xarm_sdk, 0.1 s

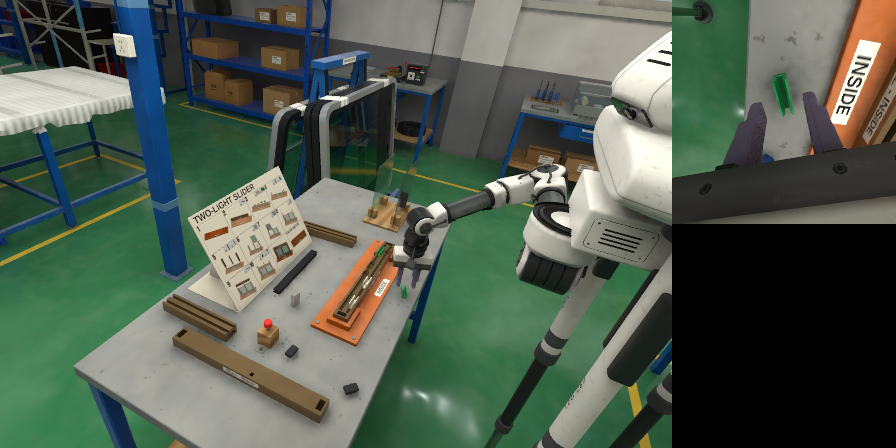R 539 -173 48, 0 0 -100, 92 39 0, 36. Base. Camera 387 760 804, 34 -78 -53, -89 -45 9
arm.set_servo_cartesian([538.6, -172.9, 48.4, -179.9, 0.0, 112.9])
arm.set_gripper_position(278)
base.move(0.0, 0.0, 0.0)

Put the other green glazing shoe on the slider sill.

arm.set_servo_cartesian([539.0, -172.6, 30.9, -179.9, 0.0, 113.0])
base.move(0.1, 0.0, 0.0)
